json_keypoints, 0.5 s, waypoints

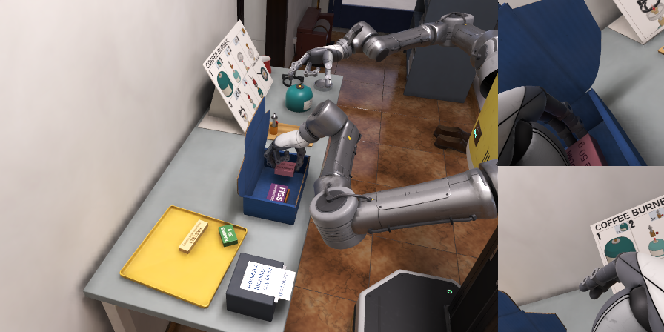R 573 -303 259, 18 85 -50, 98 -21 0, 104, tips 9 -10 133, 26 112 135, 6 113 135, -11 43 71. L 601 -95 67, -1 0 -100, -100 3 1, 55, tips 13 -15 134, 25 -86 135, 7 -86 135, -12 -47 60. Base. Camera 480 854 875, 19 -74 -65, -97 -24 0
{"right": {"points": [551.5, -405.3, 318.8, 512.8, -290.5, 259.4, 633.7, -316.5, 259.0], "thumb": [8.7, -10.1, 133.0], "index": [25.9, 112.3, 134.9], "middle": [6.5, 112.8, 135.3], "ring": [-11.0, 43.2, 71.4]}, "left": {"points": [601.6, -95.2, 186.8, 563.2, -93.7, 67.0, 638.5, -96.0, 66.6], "thumb": [12.7, -14.6, 134.1], "index": [25.4, -86.1, 135.2], "middle": [6.9, -86.1, 135.1], "ring": [-11.5, -46.9, 60.3]}, "base": [0.0, 0.0, 0.000]}

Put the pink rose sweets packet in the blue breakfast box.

{"right": {"points": [551.5, -404.7, 319.6, 512.8, -289.8, 260.2, 633.7, -315.8, 259.9], "thumb": [8.8, -9.9, 133.1], "index": [24.9, 112.2, 134.9], "middle": [6.5, 112.7, 135.4], "ring": [-10.9, 43.1, 71.9]}, "left": {"points": [601.3, -95.0, 148.8, 570.4, -94.1, 28.9, 631.6, -95.9, 28.7], "thumb": [12.2, -18.6, 133.6], "index": [25.4, -83.6, 135.2], "middle": [6.9, -83.6, 134.6]}, "base": [0.6, -0.5, 0.000]}
